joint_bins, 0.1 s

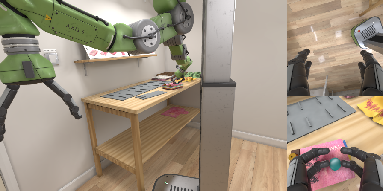R joints 96 -8 54 35 54 -65 48, 144 -742 54, 43 -51 -74, -77 -64 0, 24, tips 19 -20 130, 18 20 130, -18 21 131, -18 -21 132. L joints 56 -30 88 52 124 142 124, 290 510 194, 0 0 -100, -56 -83 0, 126, tips 18 74 147, 18 -74 147, -18 -74 147, -18 74 147. Torso joints 794. Base. Camera -43 743 324, 32 -91 -25, -95 -31 -7

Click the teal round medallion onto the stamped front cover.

128 128 128 128 128 128 128 48 128 128 129 128 128 128 128 128 128 128 128 128 128 128 128 128 128 128 128 255 128 128 128 128 128 128 128 128 128 128 128 128 128 128 128 128
